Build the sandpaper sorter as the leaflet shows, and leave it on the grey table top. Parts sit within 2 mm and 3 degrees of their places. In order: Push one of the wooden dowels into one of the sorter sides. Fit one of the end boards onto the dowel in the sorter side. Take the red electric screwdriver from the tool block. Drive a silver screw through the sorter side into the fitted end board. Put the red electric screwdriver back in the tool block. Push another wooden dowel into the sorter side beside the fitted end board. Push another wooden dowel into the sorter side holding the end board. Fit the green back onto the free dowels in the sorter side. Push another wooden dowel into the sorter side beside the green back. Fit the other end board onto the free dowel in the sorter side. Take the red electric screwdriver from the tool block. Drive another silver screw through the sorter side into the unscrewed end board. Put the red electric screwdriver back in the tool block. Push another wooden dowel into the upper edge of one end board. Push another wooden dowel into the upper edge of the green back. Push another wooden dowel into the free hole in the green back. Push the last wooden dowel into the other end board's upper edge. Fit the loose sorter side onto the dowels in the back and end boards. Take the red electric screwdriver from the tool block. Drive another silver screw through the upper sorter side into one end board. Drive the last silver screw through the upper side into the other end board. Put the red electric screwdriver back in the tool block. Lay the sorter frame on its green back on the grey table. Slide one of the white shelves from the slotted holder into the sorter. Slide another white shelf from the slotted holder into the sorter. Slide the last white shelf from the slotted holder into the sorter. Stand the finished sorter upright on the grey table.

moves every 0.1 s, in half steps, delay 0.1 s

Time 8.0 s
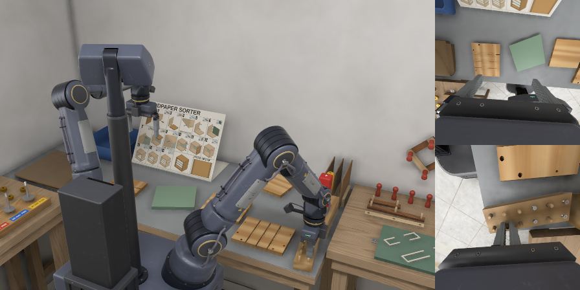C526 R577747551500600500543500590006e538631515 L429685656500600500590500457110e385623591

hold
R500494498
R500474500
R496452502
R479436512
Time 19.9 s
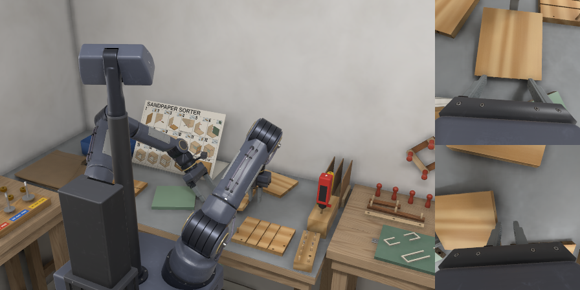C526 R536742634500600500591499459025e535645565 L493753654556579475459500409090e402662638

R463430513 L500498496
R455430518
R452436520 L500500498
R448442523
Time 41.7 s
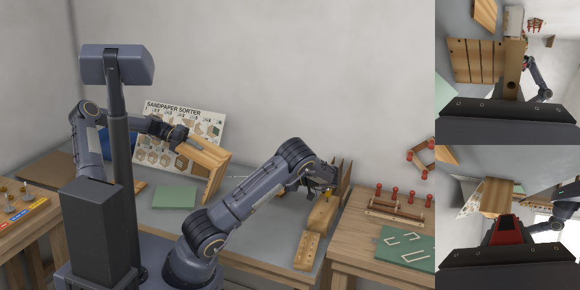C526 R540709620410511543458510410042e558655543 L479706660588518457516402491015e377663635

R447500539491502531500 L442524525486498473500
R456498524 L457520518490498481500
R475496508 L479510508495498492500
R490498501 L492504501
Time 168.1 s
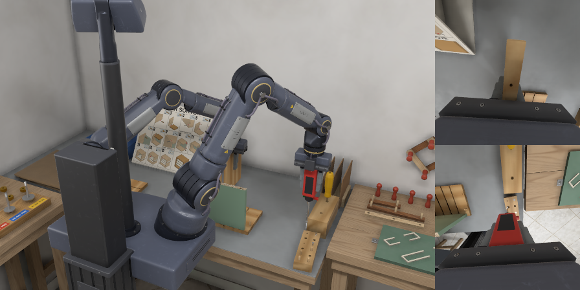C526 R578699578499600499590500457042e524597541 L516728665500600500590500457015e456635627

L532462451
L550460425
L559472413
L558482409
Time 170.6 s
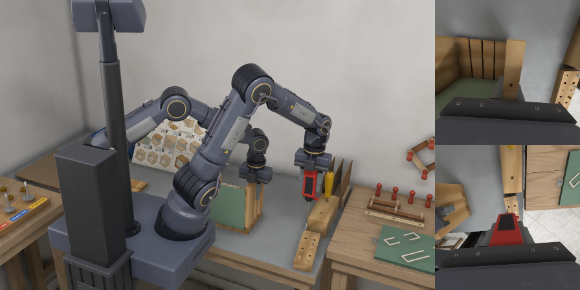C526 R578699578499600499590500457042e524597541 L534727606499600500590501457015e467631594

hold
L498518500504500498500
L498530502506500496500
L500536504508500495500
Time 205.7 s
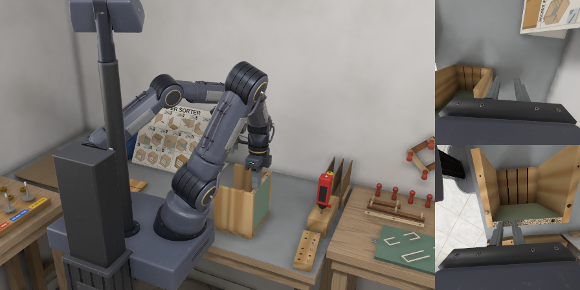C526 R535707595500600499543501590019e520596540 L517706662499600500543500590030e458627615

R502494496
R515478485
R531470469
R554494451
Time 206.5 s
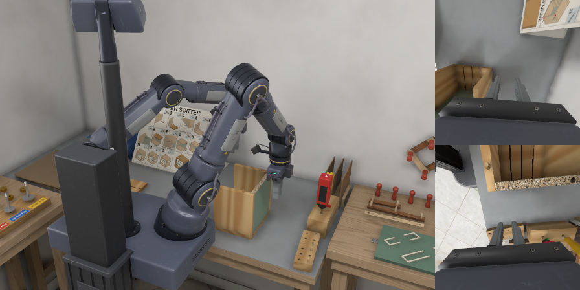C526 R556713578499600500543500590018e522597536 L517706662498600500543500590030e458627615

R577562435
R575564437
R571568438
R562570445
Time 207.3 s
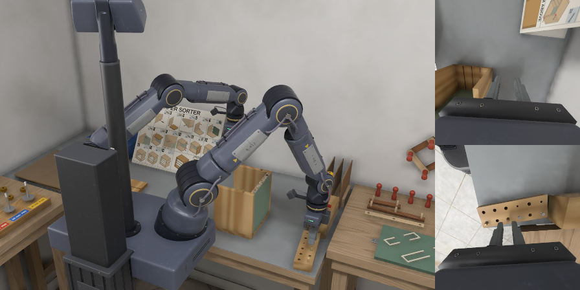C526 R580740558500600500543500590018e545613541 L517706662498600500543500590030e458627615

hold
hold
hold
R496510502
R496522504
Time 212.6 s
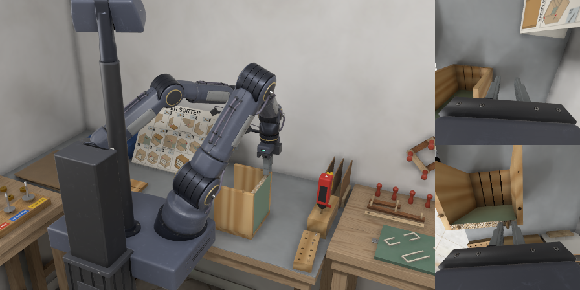C526 R546706618500600500543500590018e527601557 L517706662498600500543500590030e458627615

R491476487
R488492479
R491510485
R496520494
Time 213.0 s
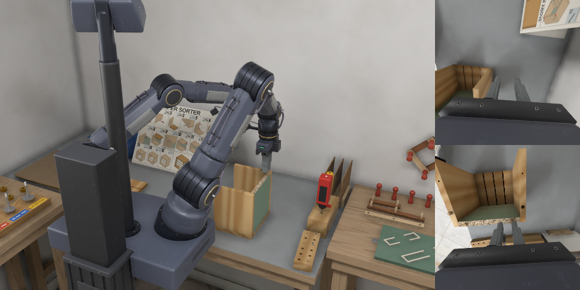C526 R545704615500600500543499590018e525600553 L517706662498600500543500590030e458627615

R496526498
R498534498
R498540498
R498544498
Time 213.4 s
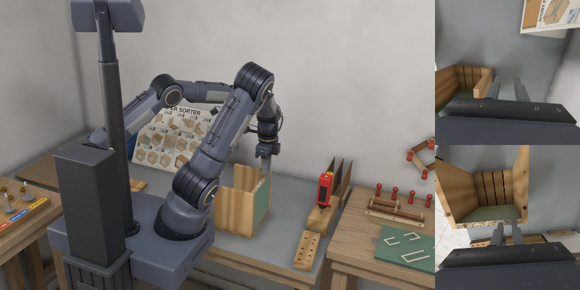C526 R545706615501600502543498590017e526600555 L517706662499600500543500590030e458627615

R498540498
R498536496
hold
hold
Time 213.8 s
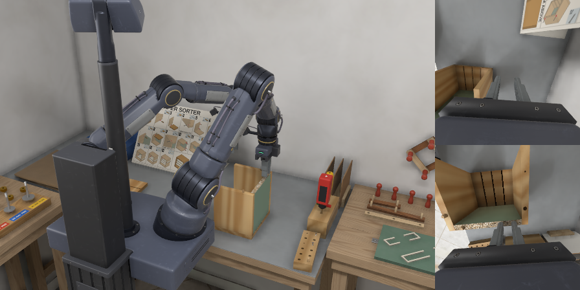C526 R545707615502600502543497590017e526600555 L517706661499600500543500590030e458627615

R498514496
R499494494
R506476475
R516468450
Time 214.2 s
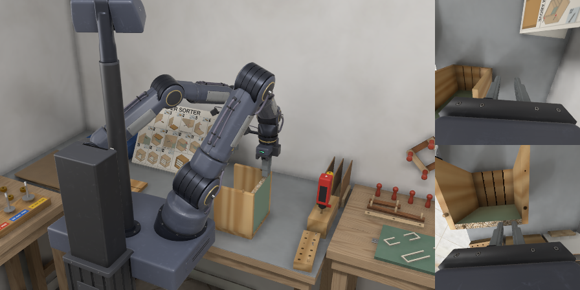C526 R547704612501600501543499590018e526600553 L517707662498600500543501590030e458627615

R527488419
R538520400
R541538394
R541542392
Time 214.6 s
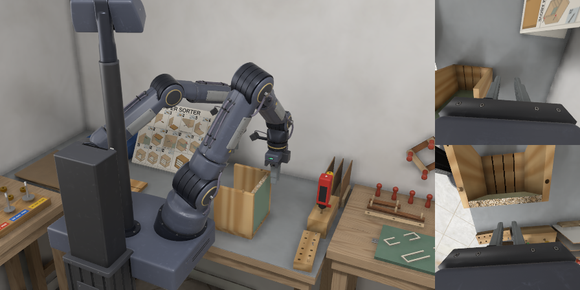C526 R555709591500600501543499590018e524598542 L517706662498600500543500590030e458627615

R541544394
R541548396
R541552394
R539552394
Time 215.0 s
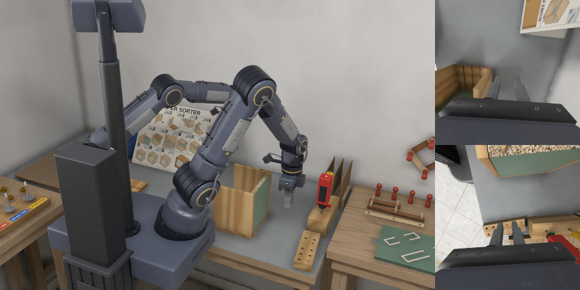C526 R563718571500600501543499590018e526599538 L517706662498600500543500590030e458627615

R539556394
R539558398
R535562411
R528566425
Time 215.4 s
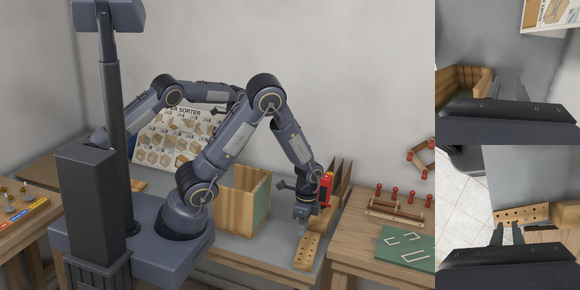C526 R572731550500600500543500590018e535605536 L517706662498600500543500590030e458627615

R516560454
R507546483
R500524498
R496506500
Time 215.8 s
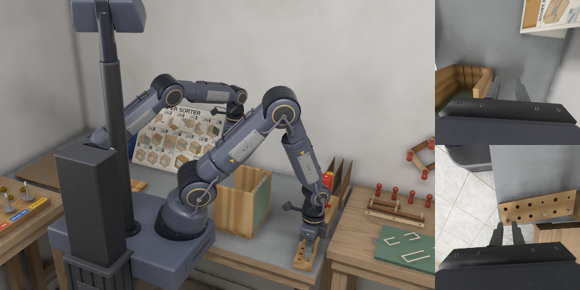C526 R575742544500600500543500590018e543611535 L517706662498600500543500590030e458627615

hold
hold
R500512500498498500500
R500524500
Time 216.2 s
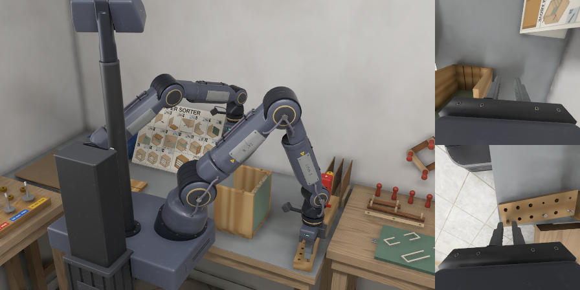C526 R575744544500600499542500591018e544612536 L517706662498600500543500590030e458627615

R500526500500500502500
R500520498
hold
R496502500
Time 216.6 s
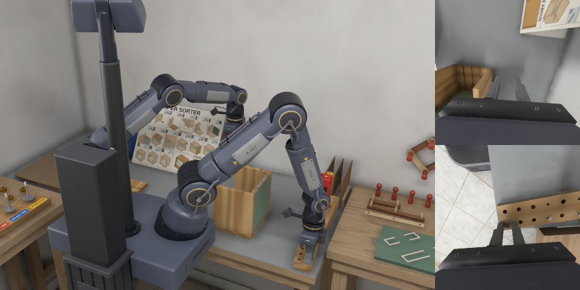C526 R575747544499600500543501590018e547616537 L517706662498600500543500590030e458627615

hold
R498498498500500500482
R498498498
hold
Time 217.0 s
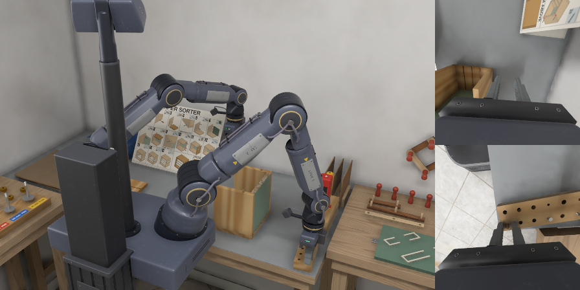C526 R575747544499600500543501590018e547616537 L517706662498600500543500590030e458627615

hold
hold
hold
R498486500
R498462500
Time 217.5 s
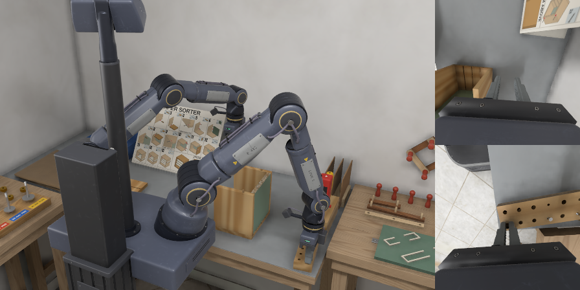C526 R575746544499600500543501590006e547615536 L517706662498600500543500590030e458627615

R498438500
R498418498
R498416498
R498426500
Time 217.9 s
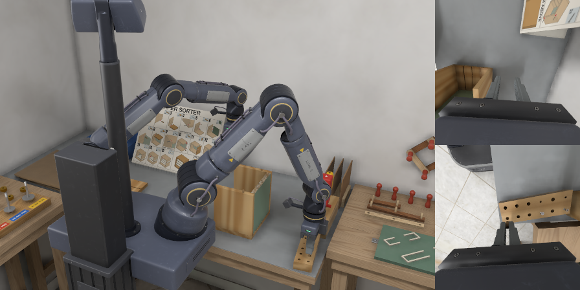C526 R575731544500600500543500590006e536605534 L517706662498600500543500590030e458627615

R498450500
R498478500
hold
hold
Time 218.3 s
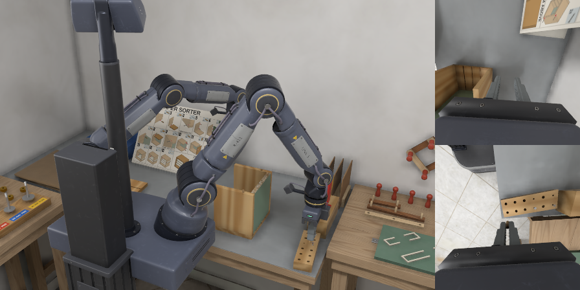C526 R575725544499600500543501590006e531602532 L517706662498600500543500590030e458627615

hold
B499500504
B497501515
B495501531
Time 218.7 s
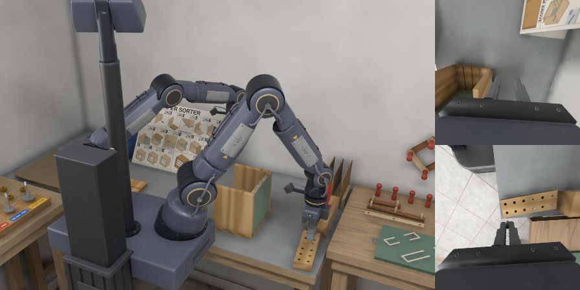C526 R575725547499600500541501591006e531602534 L515706663498600500541500591030e456627615

B492501546
B490502557
B488502565
B487502570
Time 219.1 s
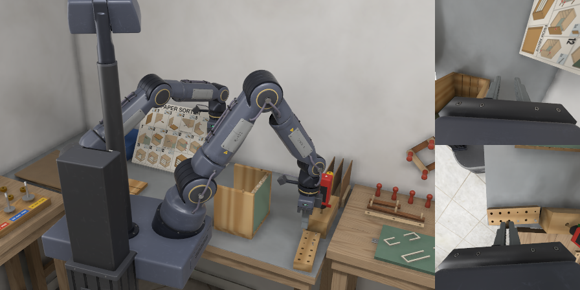C526 R571725566499600500526501597006e530602546 L493706671498600500526500597030e443627614

B488502570
B489502566
B490502556
B492502544
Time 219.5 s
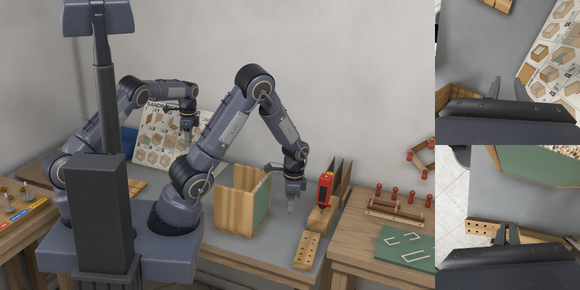C526 R562725589499600499506501600006e525602561 L465706676499600500506501600030e427627611

B495501528
B498500513
hold
hold
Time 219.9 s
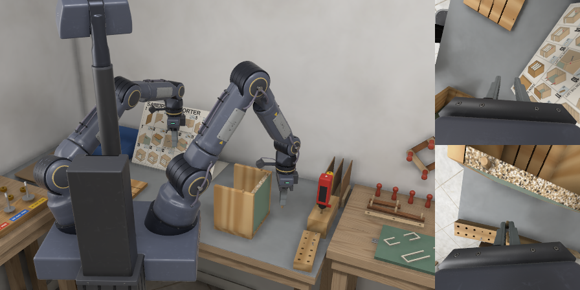C526 R559725594499600499501501600006e524602565 L458706677499600500501500600030e423627610

hold
hold
R493462509500508500500 L474506496500520496540
R488424523500516500500 L447516494497544492540
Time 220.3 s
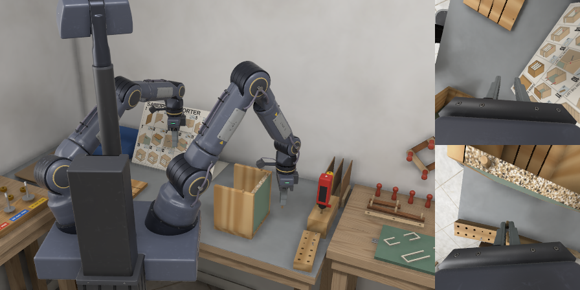C526 R558720596499600499505501600006e522601564 L454708676500600499512501599030e422626610

R476404546500524500500 L427520494497566486540
R463404565500530500500 L421522495496582482540
R457412584500534500500 L423522495500588482540
R454426594500534500500 L427522492502590480500
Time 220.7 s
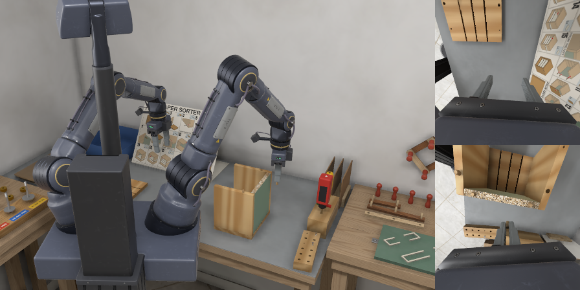C526 R550700611500600500528501596006e514596559 L438713675511599495566497575086e406619614

R450450601500532500500 L433520492506590477500
R452476594500528500500 L435520493508588477500
R467508563502518500500 L437518495510588477500
R484532527502508500500 L437518495512590477500
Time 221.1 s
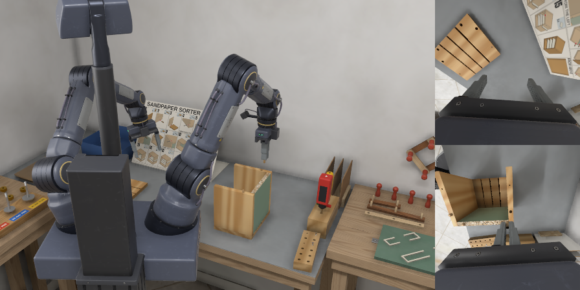C526 R543697627500600499543501590006e516598566 L426717675522597490595482526090e387619619

R494526503 L441518493516586475500
R498510498 L441518493518586472500
L439518493520584472500
L439520493524582472500
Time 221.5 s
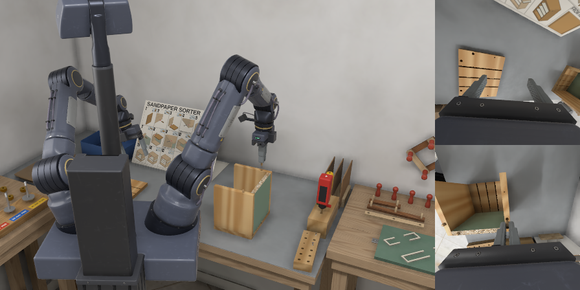C526 R542700628500600500544500590006e517599568 L412722674534593485582463456090e368623622

L439522493526582470500
R500498496 L437522493530584469500
L437522495531580469500
L433524494533580467500
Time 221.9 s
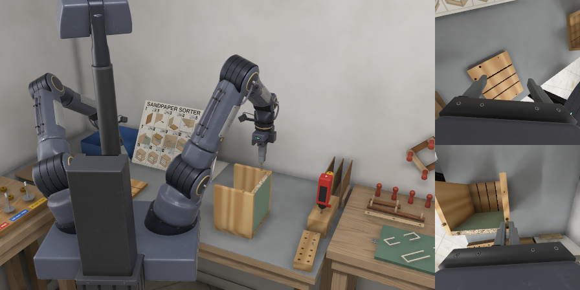C526 R542700628500600500543500590006e517598568 L398727673544587481530465411090e350631623

L433526494535578467500
L429530494537576465500
L425538494537572465500
L431546494535564469500
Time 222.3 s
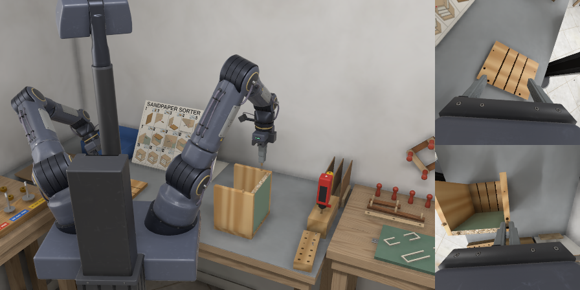C526 R542700628500600500543500590006e517598568 L383734672554580476472490404090e335644621

L457550496524540480500
L484546497509516491500
L496528496
L500508498
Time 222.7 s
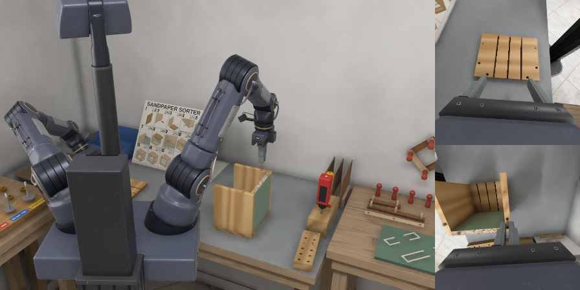C526 R542700628500600500543500590006e517598568 L379742671557578474460499409090e330654622

hold
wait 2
L500498498502500500500
R500506498
R500518498500498500500
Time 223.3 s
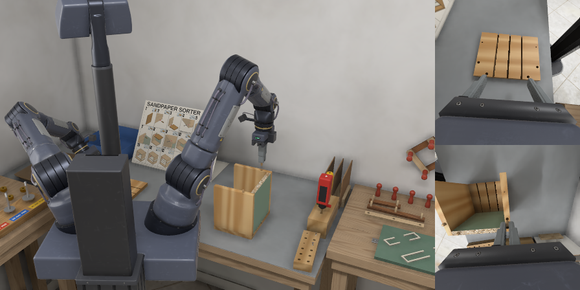C526 R542701628500600500543500590006e517599568 L379742671556579475460500408090e330654621

R500526498
R500526496
R500518496
R500508498
